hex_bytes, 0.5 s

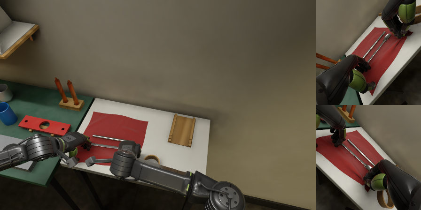R -94 794 395, 1 100 2, -1 -2 100, 0, tips 14 44 124, 22 51 126, 3 49 126, -13 47 122, -28 49 109. L -270 800 424, 1 100 2, -48 2 -87, 41, tips 15 -19 125, 22 -74 126, 4 -74 125, -13 -75 122, -28 -77 109. Base. Camera 1666, 3 76 65, 100 -3 0

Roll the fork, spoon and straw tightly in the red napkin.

8017FC801800800800FFF8008008008008008008008008008008008008008008008017FC8178008008009B38117D87FA800800800800800800800800800800800800800800800
